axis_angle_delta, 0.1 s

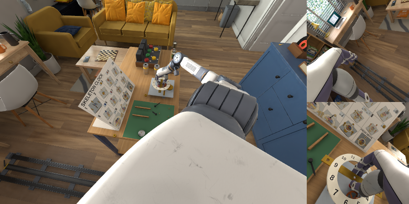R 433 -577 133, -1 4 -100, 86 50 1, 14, tips 16 31 124, 23 61 126, 6 60 126, -10 42 56, -22 41 51. L 539 151 523, 0 0 -100, -100 0 0, 96, tips 15 12 123, 21 -106 124, 4 -106 125, -13 -107 122, -28 -104 102. Base. Head -52 55. Camera 95 -57 767, 36 -45 -82, -78 -62 0

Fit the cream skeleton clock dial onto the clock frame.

right position: 0.0 -4.7 -0.4; gripper: 0.0; thumb: 0.1 0.8 -0.3; index: -0.1 -0.4 -0.1; middle: 0.1 -0.3 -0.2; ring: 0.0 0.0 0.0; little: 0.1 -0.1 0.1
left position: 0.0 0.0 0.0
base: 0.0 0.0 0.0
